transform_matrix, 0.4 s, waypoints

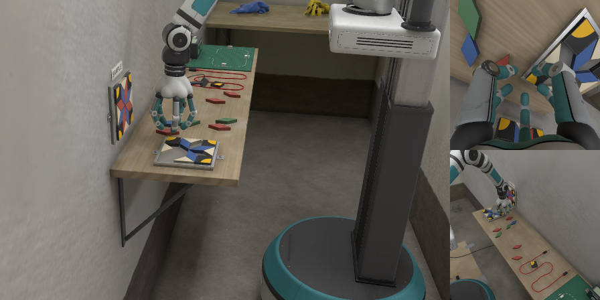R 590 301 56, 5 5 -100, 22 97 6, 49, tips 0 -33 147, 31 -10 146, 19 26 147, -19 26 147, -31 -10 146. Base. Camera 238 1623 645, 13 -89 -44, -99 -16 4
matrix: -0.973 0.225 0.048 0.590 0.227 0.973 0.048 0.301 -0.036 0.057 -0.998 0.056; gripper: 0.049; thumb: 0.000 -0.033 0.147; index: 0.031 -0.010 0.146; middle: 0.019 0.026 0.147; ring: -0.019 0.026 0.147; little: -0.031 -0.010 0.146
base: 0.000 0.000 0.000

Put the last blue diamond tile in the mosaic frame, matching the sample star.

matrix: -0.966 0.260 0.007 0.619 0.260 0.966 0.007 0.213 -0.005 0.009 -1.000 0.045; gripper: 0.051; thumb: 0.000 -0.034 0.147; ring: -0.020 0.027 0.146; little: -0.032 -0.010 0.146
